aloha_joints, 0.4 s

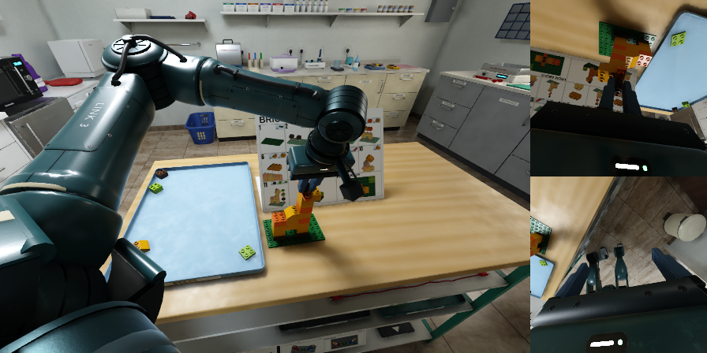R joints 124 44 -96 99 117 -104 56, 422 -201 316, 0 0 -100, 0 -100 0, 110. L joints 115 34 -106 112 88 -91 -64, 459 163 189, 29 26 -92, -66 75 1, 15. Torso joints 379. Base. Camera 103 47 482, 68 43 -59, 54 -84 0
[1.999, 0.601, -1.851, 1.954, 1.529, -1.594, -1.122, 0.13, 2.161, 0.775, -1.673, 1.723, 2.039, -1.812, 0.984, 1.00, 0.379, 0.000, 0.000, 0.000]

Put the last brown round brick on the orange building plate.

[1.985, 0.603, -1.887, 1.957, 1.512, -1.555, -1.117, 0.00, 2.157, 0.772, -1.675, 1.720, 2.038, -1.810, 0.982, 1.00, 0.380, 0.000, 0.000, 0.000]
